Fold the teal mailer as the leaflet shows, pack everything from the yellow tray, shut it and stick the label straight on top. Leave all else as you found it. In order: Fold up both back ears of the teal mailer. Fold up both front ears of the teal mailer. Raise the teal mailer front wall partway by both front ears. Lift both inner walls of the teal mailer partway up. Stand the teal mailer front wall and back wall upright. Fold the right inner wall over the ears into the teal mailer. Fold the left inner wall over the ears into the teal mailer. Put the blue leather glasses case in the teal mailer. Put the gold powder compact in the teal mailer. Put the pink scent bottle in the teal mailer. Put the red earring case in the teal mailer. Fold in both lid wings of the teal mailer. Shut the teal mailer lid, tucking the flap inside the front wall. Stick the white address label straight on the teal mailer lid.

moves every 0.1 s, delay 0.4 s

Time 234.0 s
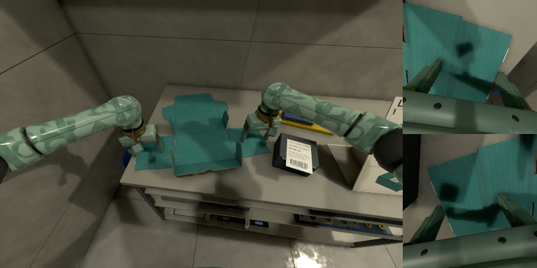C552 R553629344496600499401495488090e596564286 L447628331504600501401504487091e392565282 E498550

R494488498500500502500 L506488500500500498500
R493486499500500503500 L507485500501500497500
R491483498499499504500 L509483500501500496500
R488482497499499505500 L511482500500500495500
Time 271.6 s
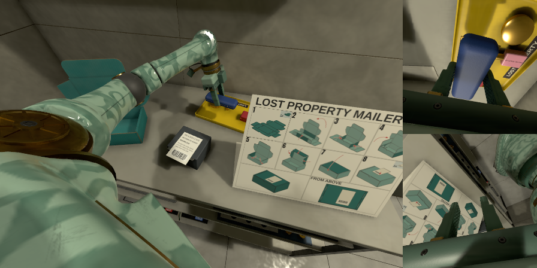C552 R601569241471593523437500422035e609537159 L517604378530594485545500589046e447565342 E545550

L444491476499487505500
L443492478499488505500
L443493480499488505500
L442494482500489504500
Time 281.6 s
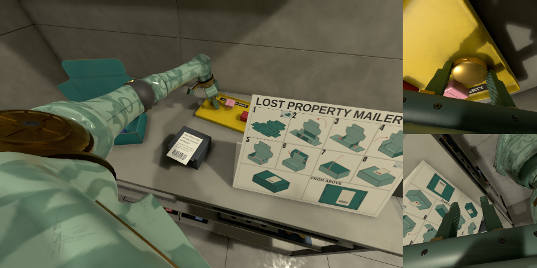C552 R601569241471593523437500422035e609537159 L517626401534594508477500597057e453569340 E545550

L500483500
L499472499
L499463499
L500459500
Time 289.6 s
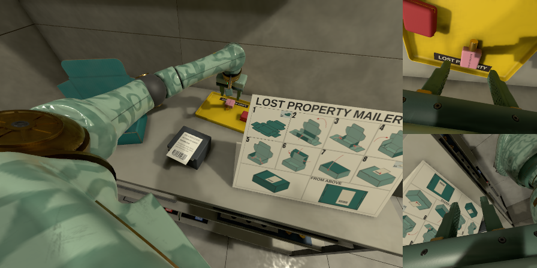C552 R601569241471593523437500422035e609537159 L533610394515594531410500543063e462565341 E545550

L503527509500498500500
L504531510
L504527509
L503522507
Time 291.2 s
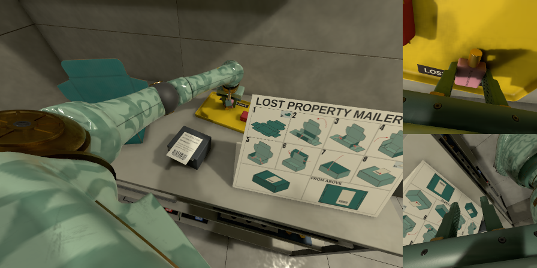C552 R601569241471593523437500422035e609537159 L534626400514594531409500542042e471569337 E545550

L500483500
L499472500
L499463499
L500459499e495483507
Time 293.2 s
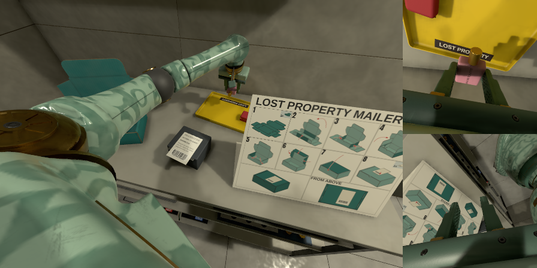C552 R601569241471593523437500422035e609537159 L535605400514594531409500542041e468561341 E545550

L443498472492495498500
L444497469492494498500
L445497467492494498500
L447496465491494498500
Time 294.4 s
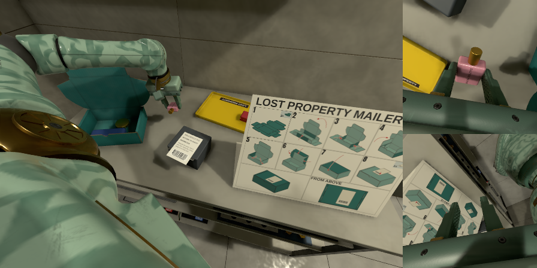C552 R601569241471593523437500422035e610537159 L469603367516598513402513518041e400536328 E545550

L439497488503494503500e487475458
L437498495505494504500e488484460
L437499503507495505500e491491467
L438500512508495505500e492497475
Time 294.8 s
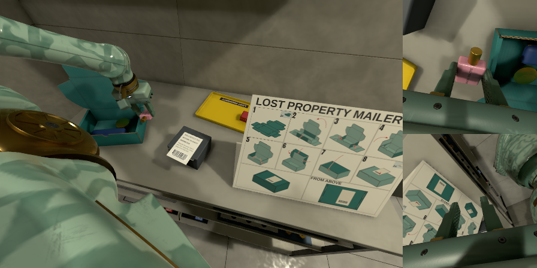C552 R601569241471593523437500422035e610537159 L445602356513598513401512509041e389514311 E545550

L441502520508495505500e493504486
L443505526508495505500e494509495
L453515528507495504500e496516507
L465526526505495503500
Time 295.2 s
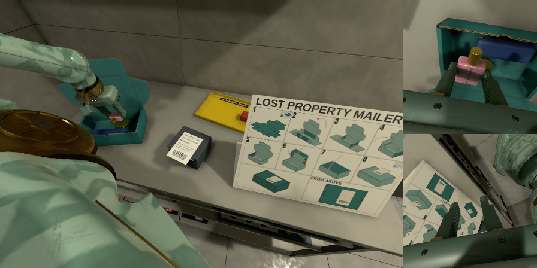C552 R601569241471593524437500422035e610537159 L418601356506597522400506502041e384506294 E545550

L481535516
L494538506
L500533501501500500500
L501526499
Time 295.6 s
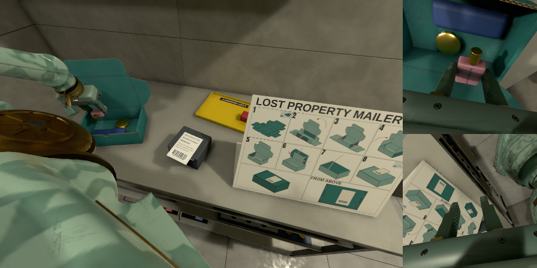C552 R601569241471593524437500422035e610537159 L396606367499595533400501495041e381511291 E545550

L501520499
L501514500
L500507500
L500502499500500500510
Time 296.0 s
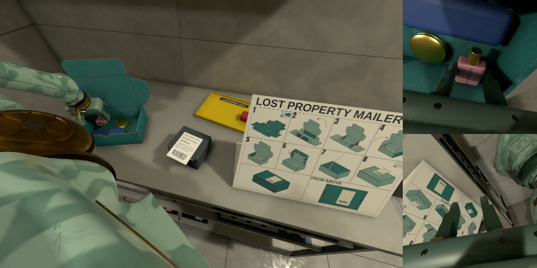C552 R601569241471593523437500422035e610537159 L393621370498594534400500493041e382518300 E545550

L500502499499500500506
L500502499e499503499
hold
L500497499
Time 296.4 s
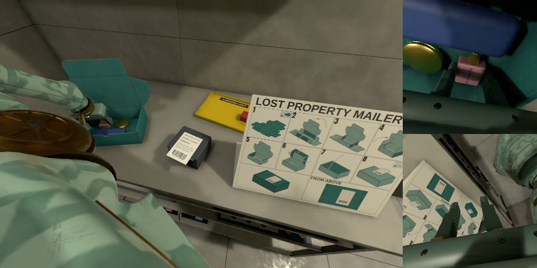C552 R601569241471593524437500422035e609537159 L393626370498594535400500493042e383521303 E545550

L500490500
L500481500
L500472499
L500466500
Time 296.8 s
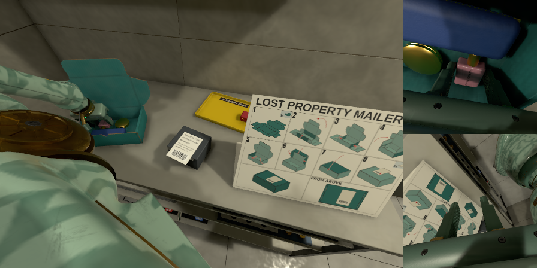C552 R601569241471593523437500422035e609537159 L393626370498594534400500494048e382522303 E545550

L500463500e497486482
L500465500e498488483
L500477500e499492490
hold
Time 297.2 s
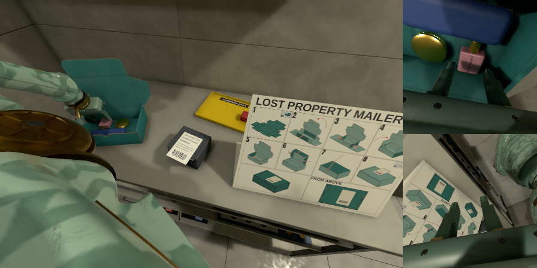C552 R601569241471593523437500422035e610537159 L393617369498594534400500493048e382518299 E545550

hold
hold
hold
hold
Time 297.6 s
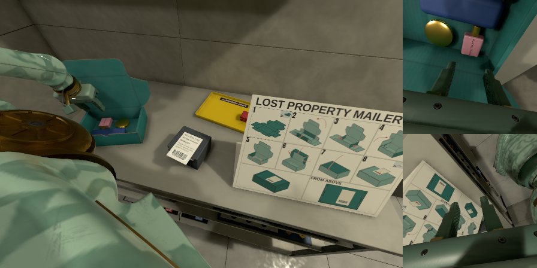C552 R601569241471593523437500422035e610537159 L393605370498594534400500493048e381512293 E545550

L525500498500503499500
L551500495499506499521
L562500491499509498500e505499512
L561500488499511496500e503504510
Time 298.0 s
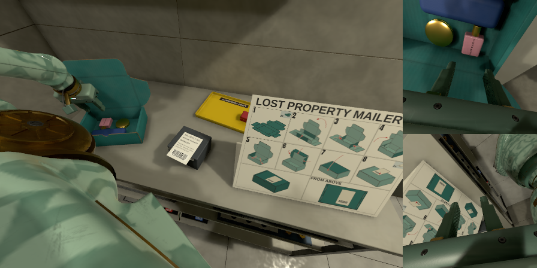C552 R601569241471593523437500422035e610537159 L393605370498594534400500493048e381512293 E545550

L561499488499514495500e502507511
L561500489498516495500e503510515
L563500491499518494500e504514519
L563500494499520494500e506517523
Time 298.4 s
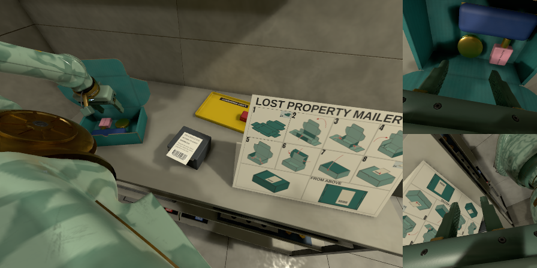C552 R601569241471593523437500422035e609537159 L413605367503594533400502504069e383511296 E545550

L563500498500522494500e508522527
L562501502501523494500
L563501506502524494500
L562501509503526496500
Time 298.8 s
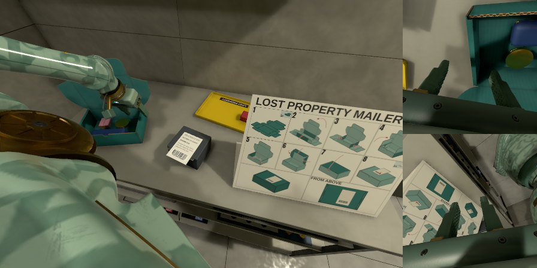C552 R601569241471593523437500422035e609537159 L440605362518594529404510528069e384515303 E545550

L561501512504527497500
L560501514504527498500
L558500516505527499500
L558500517505528500500
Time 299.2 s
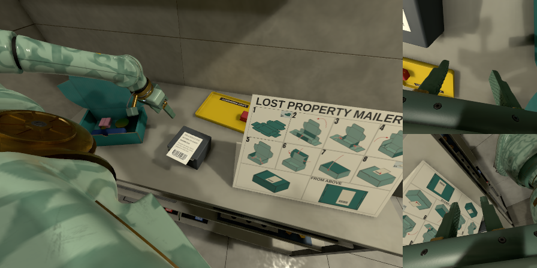C552 R601569241471593523437500422035e610537159 L468606363534592521421516559069e390526316 E545550

L557501516505528501500e549532528
L557500516506528501500
L557500516506529502500
L556501514505530503500
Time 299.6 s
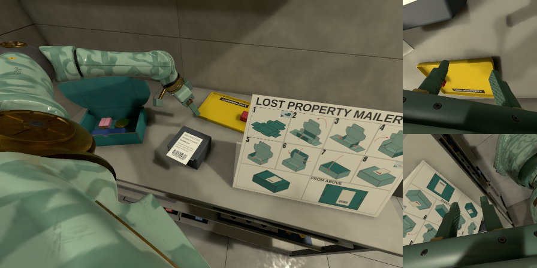C552 R601569241471593523437500422035e610537159 L494606368542590510452513587069e404542331 E545550

L556502512505531504500
L554503511505531504500
L548506507505531504500
L538508502504529503500
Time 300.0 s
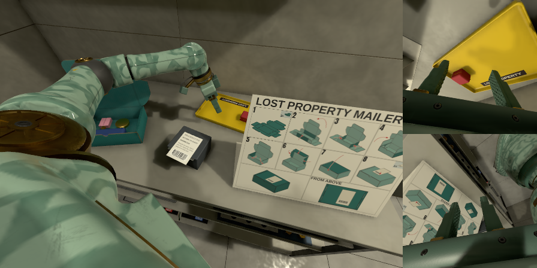C552 R601569241471593523437500422035e610537159 L519607374542591498494505600069e428555341 E545550

L521506500502519502500
L506502501
hold
hold
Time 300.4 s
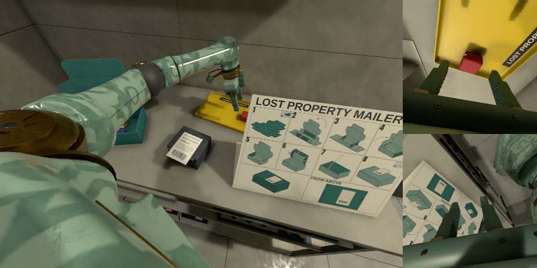C552 R601569241471593523437500422035e609537159 L541609377532593485540501592069e461558343 E545550

hold
hold
hold
hold
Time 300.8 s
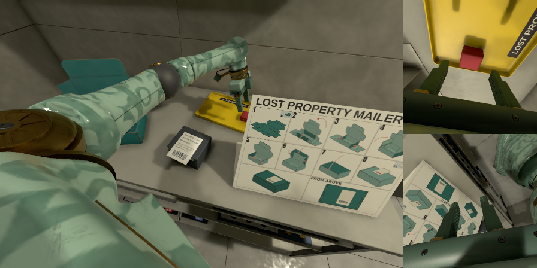C552 R601569241471593523437500422035e610537159 L545610377530594482550500587069e473558341 E545550

L499499500
hold
L499499500
hold
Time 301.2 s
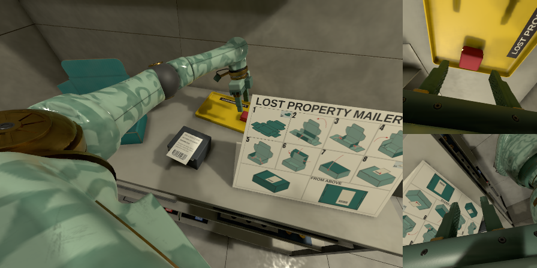C552 R601569241471593523437500422035e609537159 L545610377530594483550500587069e472558341 E545550

L501507500
L505521501
L508530499500499500500
L509529497
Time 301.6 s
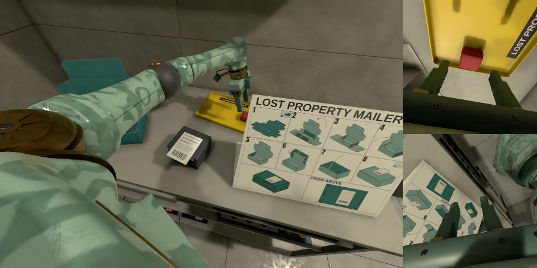C552 R601569241471593523437500422035e609537159 L544610377530594483550500587069e472558341 E545550

L507523496
L506518497
L503512498
L501505499
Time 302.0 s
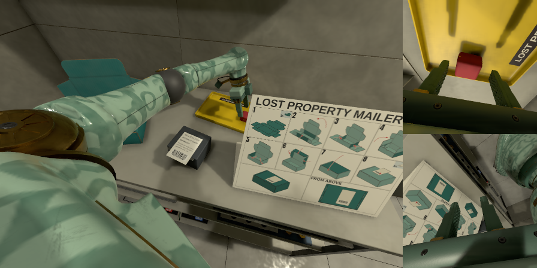C552 R601569241471593523437500422035e609537159 L547619377529594483549501587069e476560339 E545550

hold
L500499499
L500499499500500500473
hold
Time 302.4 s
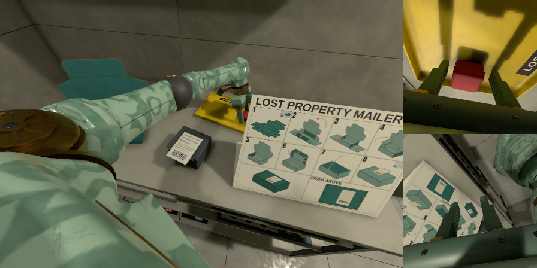C552 R601569241471593523437500422035e609537159 L549626376529594483549500587069e481563336 E545550

L500499500
hold
hold
L500499500500500500494
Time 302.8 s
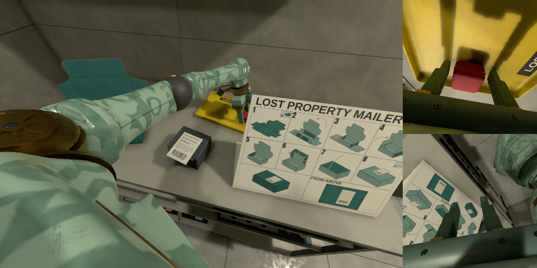C552 R601569241471593523437500422035e609537159 L549626376529594483549500587048e481563336 E545550

L500498500
L499492499
L499484500
L499472500
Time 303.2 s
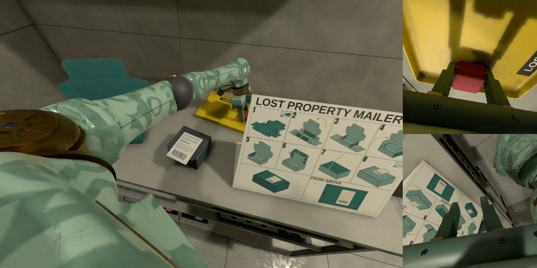C552 R601569241471593523437500422035e609537159 L549626376529594483549500587046e481563336 E545550

L500463499e489484508
L500459499
L499461500
L499477500
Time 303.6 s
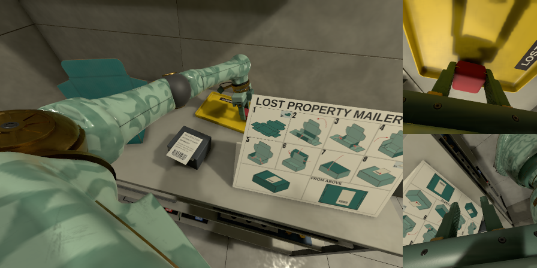C552 R601569241471593523437500422035e609537159 L549622376529594483549500587046e480562336 E545550

L500492499
L500499499
hold
L496499499
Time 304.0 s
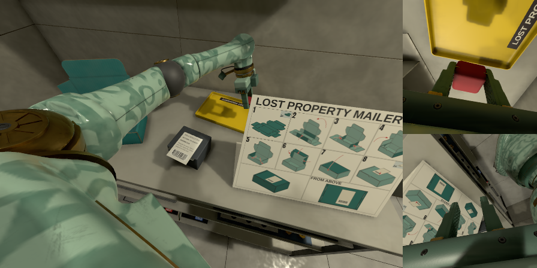C552 R601569241471593523437500422035e609537159 L549606376530594483549500587046e476556340 E545550

L477499495500497499500
L455498489499494499500
L442496483498492498500
L440496480497491498500
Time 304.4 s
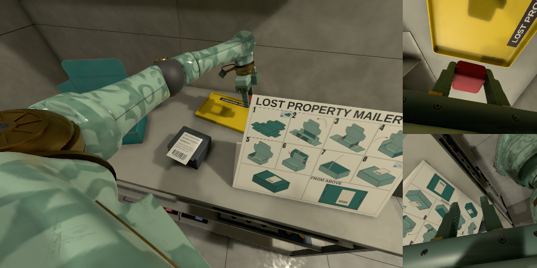C552 R601569241471593523437500422035e609537159 L549605376529594483549500587046e476555340 E545550

L442496479496491498500
L443496479495490498500
L442495480495490498500
L441495481496490498500
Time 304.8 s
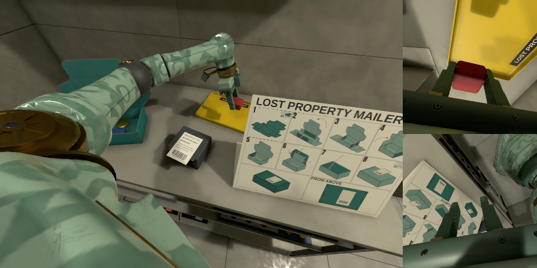C552 R601569241471593523437500422035e610537159 L530604371533593486540500592046e453558344 E545550

L441496482496491499500
L441497484496491499500
L440497486497491500500
L439497487499492500500e460459464
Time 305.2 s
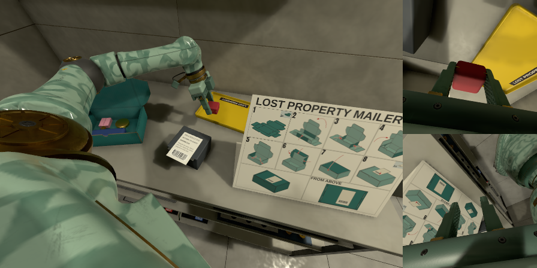C552 R601569241471593523437500422035e609537159 L506603364538591486526504596046e423553340 E545550

L438497489500493501500e468460463
L438498492500493502500e474465463
L439499495501494503500e479471464
L439499497502494503500e482478465
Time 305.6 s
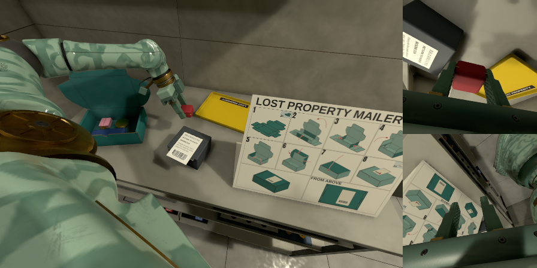C552 R601569241471593523437500422035e610537159 L480602358541591488513507599046e401538328 E545550

L438501498503494503500
L439504499503495504500
L448515501503495504500
L459527502503495503500
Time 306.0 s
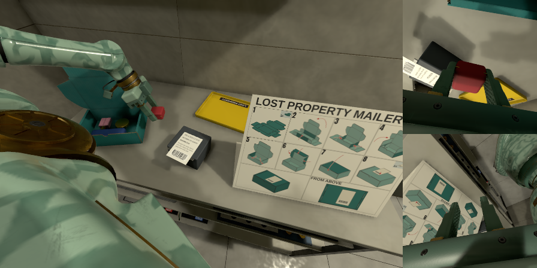C552 R601569241471593523437500422035e609537159 L454601355539592494503506600046e388523312 E545550

L477536501
L491539500
L499534500
L500526500
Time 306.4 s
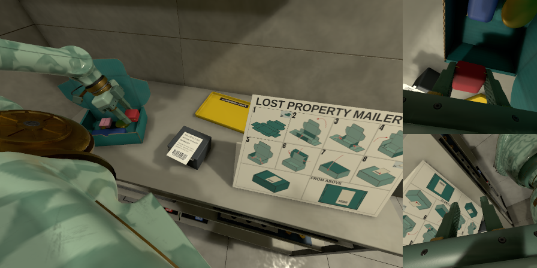C552 R601569241471593524437500422035e610537159 L430606356536593501495501600046e382518300 E545550

L500519500
L500514500
L500508499
L500502499500500501510
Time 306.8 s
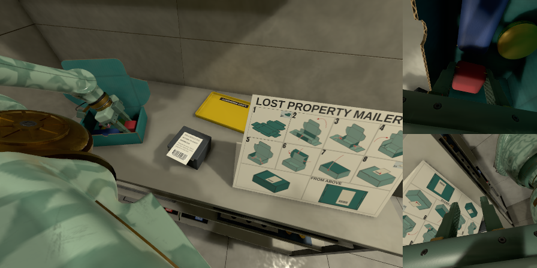C552 R601569241471593523437500422035e610537159 L426620356535594502494500600046e383523304 E545550

L500499499500500500506
L500499500
hold
L500499500
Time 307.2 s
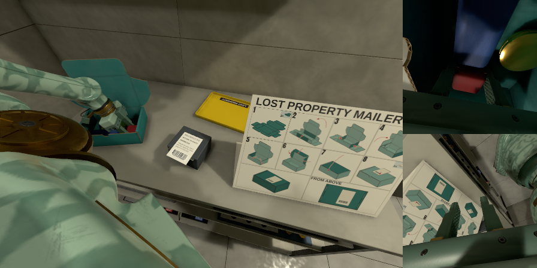C552 R601569241471593523437500422035e610537159 L426627356534594502494500600046e384526307 E545550

L500491500
L500482499
L500473499
L500467500
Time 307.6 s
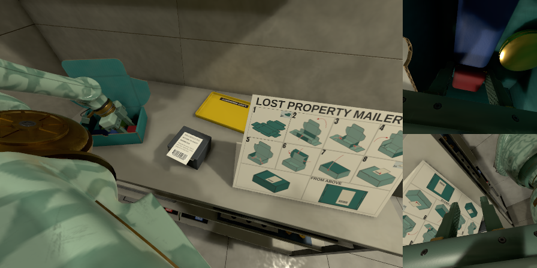C552 R601569241471593523437500422035e610537159 L426626356535594502494500600052e384526307 E545550

L500462500
L500463500
L500476500500500500500
L500491500
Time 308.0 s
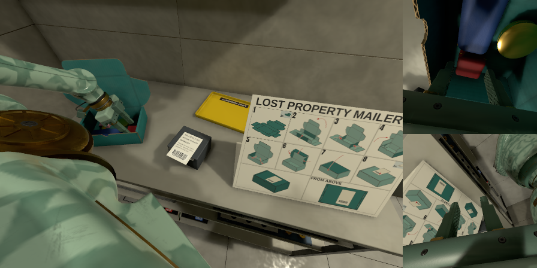C552 R601569241471593523437500422035e610537159 L426618356534594502494500600052e383523304 E545550

hold
hold
hold
hold
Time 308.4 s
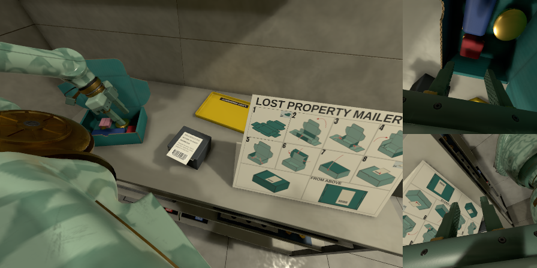C552 R601569241471593523437500422035e610537159 L426605357534594503493500600052e382517298 E545550

L524497493500503500500
L548494487500507500500e505501512
L558493484500510500500
L557493484500511499500
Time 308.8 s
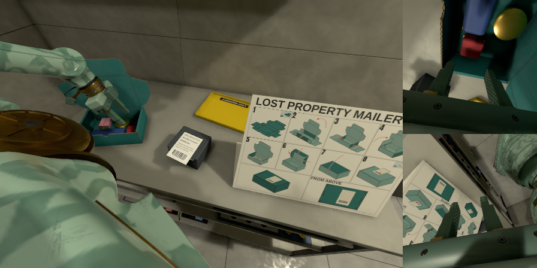C552 R601569241471593523437500422035e610537159 L426605356534594502493500600052e382517298 E545550

L558494484499511499500
L554494485499509499500
L534496490500505499500
hold
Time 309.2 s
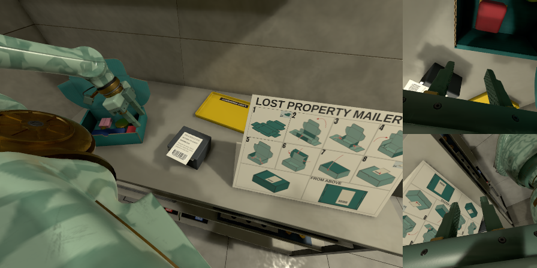C552 R601569241471593523437500422035e609537159 L442603352534594499502500600052e384517302 E545550

hold
L499499500
R500499500
R499494499e499498500 L500494500e501491500
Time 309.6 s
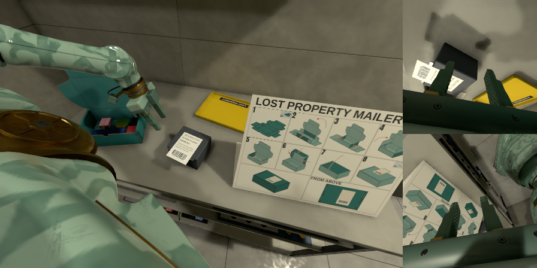C552 R601569241471593523437500422035e609537159 L463601345534594495515500599052e388521312 E545550

R499485499e497492500 L499485499e502478501
R499477498501500499500e496484501 L499477499e501470501
R499472498e495480501 L499473500501500499500e501469500
R500474500e496480502 L499475500e500473500
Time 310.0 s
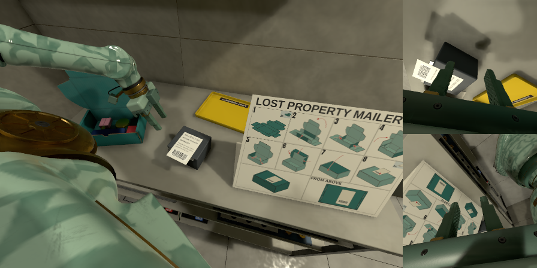C552 R601569241471593523437500422035e609537159 L463601345535594494515500599052e388521312 E545550

R500477501e496480503 L500477500500500500500e500476501
R500481500e496481502 L500480500e501479503
R500487500499500501500e496483501 L500486500e501483504
R501495501e498492502 L500494500499500500500e502490504
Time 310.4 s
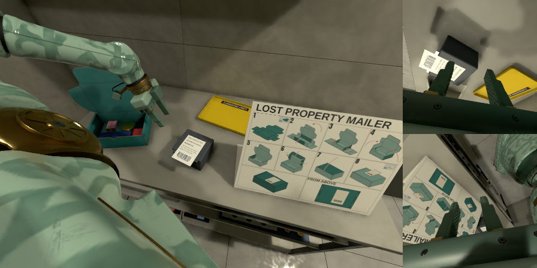C552 R604567244472593524437501422035e611540163 L466600349535593495515499599052e392519316 E545550

hold
hold
hold
hold
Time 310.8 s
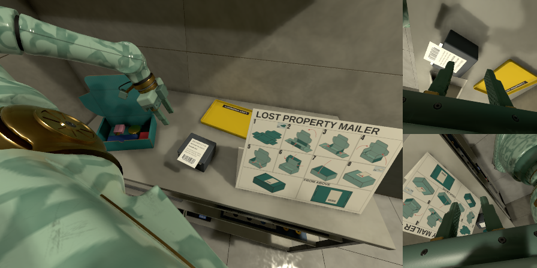C551 R607569248471593523437500422035e613541167 L470601352535593495515500599052e396518319 E545550

R499499499
B499503504
B498509512
L499500500 B497517520
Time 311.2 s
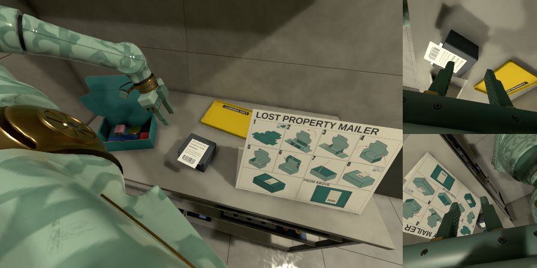C552 R608569248471593523437500422035e613540167 L470602352535593494515501599052e396518320 E545550

B495524528
B493529536
B492534543
B491539549
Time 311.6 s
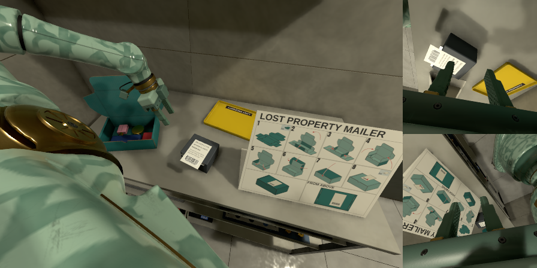C551 R607569248470593524437500422035e612540166 L469601352535594494515501599052e397518320 E545550

B490544554
B488547558
B488550561
B487551563
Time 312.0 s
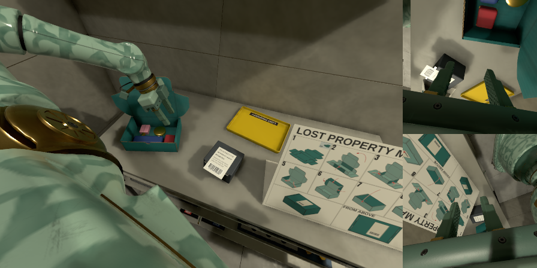C551 R607569248471593523437500422035e613540163 L470601352535594494515501599052e399518320 E545550

B487552565
B487552565
B487551563
B488549560
